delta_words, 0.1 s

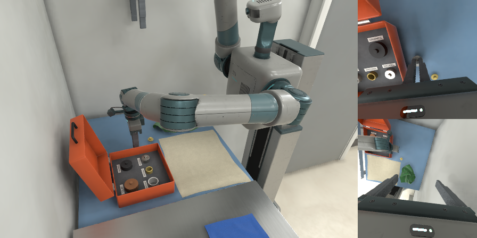R -169 235 1068, 0 100 0, -39 0 92, 128. L -182 719 813, 0 100 0, -32 0 95, 11. Base. Camera 749, 1 57 82, 100 -2 0

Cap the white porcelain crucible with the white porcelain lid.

R right 0 L up 37 near 1 close 2 B500500500
